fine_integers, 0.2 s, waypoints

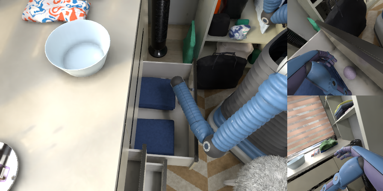R 533 -34 1103, -1 93 -36, 100 4 9, 116, tips 15 -27 139, 23 111 142, 6 111 142, -11 111 137. L 493 243 258, -25 8 -96, -58 78 22, 96, tips 15 14 142, 23 -97 142, 6 -97 142, -11 -98 138. Camera 48 951 1743, 37 -29 -88, -66 -76 -2
53282,-3389,110321,-14080,-15591,-10638,11620,1503,-2702,13872,2305,11069,14224,606,11094,14215,-1055,11149,13747,49322,24318,25754,9386,-27652,-2360,9622,1528,1426,14159,2294,-9702,14217,597,-9691,14208,-1100,-9788,13763

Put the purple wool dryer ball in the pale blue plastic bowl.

53294,-3398,110314,-14067,-15589,-10651,11620,1502,-2701,13873,2305,11069,14224,606,11094,14215,-1056,11148,13747,49348,24147,24578,8938,-27780,-1711,9333,1528,1226,14159,2294,-9502,14217,594,-9650,14206,-1000,-9688,13763
